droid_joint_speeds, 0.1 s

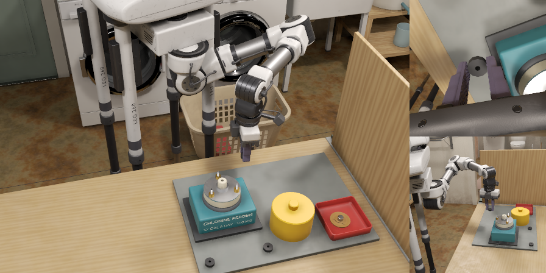R joints -69 109 72 132 64 90 -129, 570 -11 141, 0 -1 -100, 90 -44 0, 24. Torso joints 592. Base. Camera 1411 -679 1110, -64 41 -65, 54 84 0

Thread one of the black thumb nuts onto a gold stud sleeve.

[0.62, 0.29, 0.10, -0.62, -0.14, 0.06, -0.79, 0.91, -0.011, 0.000, 0.000, 0.00]
